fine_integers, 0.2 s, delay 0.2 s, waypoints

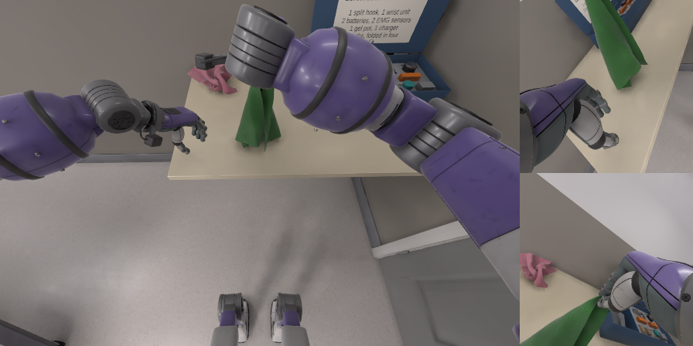R 584 -12 1030, 45 -7 -89, 88 -13 46, 0, tips 15 35 125, 19 49 125, 4 49 126, -12 47 122. L 503 185 853, 0 0 -100, -82 58 0, 40, tips 15 -19 125, 21 -74 125, 4 -74 125, -13 -74 122. Base. Head 0 60. Camera 156 0 1286, 50 0 -87, 0 -100 0
58416,-1176,102983,20866,17912,4300,0,1464,3483,12546,1917,4902,12510,390,4882,12618,-1232,4741,12187,50255,18489,85252,14434,-27883,-22,3998,1496,-1926,12460,2125,-7418,12528,401,-7430,12505,-1266,-7446,12183,0,0,0,-11,10487

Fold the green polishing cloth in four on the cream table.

59387,-2277,101269,20616,18012,4556,0,1734,5756,11688,1965,3769,12027,469,4101,12217,-1229,4779,12178,50237,18473,85222,14557,-27822,17,3906,1491,-1937,12460,2083,-7368,12613,399,-7427,12553,-1246,-7412,12190,27,0,-1,-13,10487
